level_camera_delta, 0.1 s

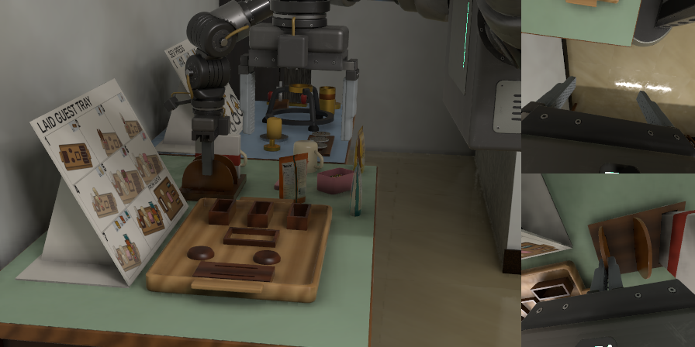R -104 478 1748, 0 100 0, 13 0 99, 4. L 48 222 1012, 0 100 0, 97 0 -25, 110. Base. Camera 546, 0 27 96, 100 -2 0

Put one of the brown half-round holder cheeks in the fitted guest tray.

R501469492500500500496 L500500500 B500500500
